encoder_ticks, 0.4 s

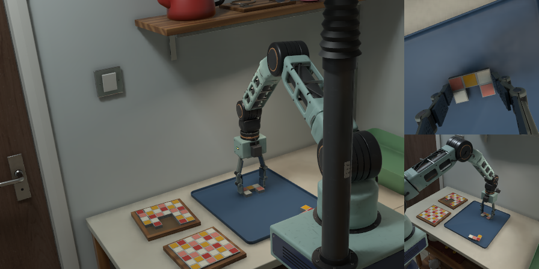R joints 15 61 5 75 -5 44 -5, 619 -127 29, 1 1 -100, -7 -100 -1, 73. Torso joints 412. Base. Camera -731 742 882, 82 -42 -38, -48 -87 -8
2224,2738,2104,2900,1988,2552,1990,73,412,0,0,2048

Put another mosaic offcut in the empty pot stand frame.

2222,2705,2114,2918,1980,2569,1964,63,412,0,0,2048
